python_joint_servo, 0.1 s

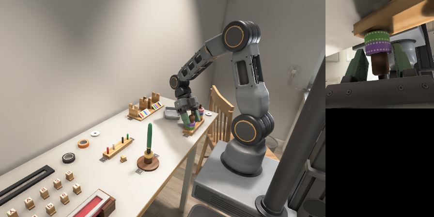R joints 17 16 123 7 80 6, 305 -52 62, -57 30 -77, -45 -89 -1, 48. Torso joints 434. Base. Camera 46 704 494, 43 -79 -44, -86 -51 7
arm.servo_j([0.297, 0.283, 2.151, 0.120, 1.399, 0.109])
arm.gripper.move(0.048)
torso.move(0.434)
base.move(0.000, 0.000, 0.000)

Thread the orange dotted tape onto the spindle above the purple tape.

arm.servo_j([0.297, 0.266, 2.147, 0.120, 1.420, 0.111])
arm.gripper.move(0.055)
